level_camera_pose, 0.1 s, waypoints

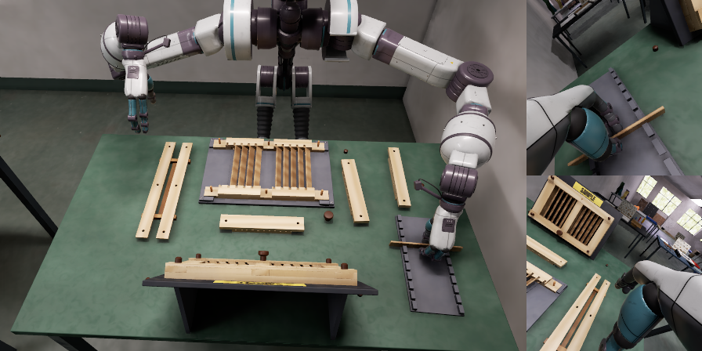R -376 776 921, 0 100 0, -3 0 -100, 119, tips 21 -14 152, 30 130 154, 6 130 155. L 515 1031 581, 2 98 20, 9 -20 98, 9, tips 21 -43 154, 34 -73 155, 10 -72 154. Base. Camera 1055, 0 76 65, 100 0 0
R406694480500600500497500400119t500500500i500500500m500500500 L629758395502598520509480598009t500500500i500500500m500500500 B500500500

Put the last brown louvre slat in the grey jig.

L629758395502598520509480598010
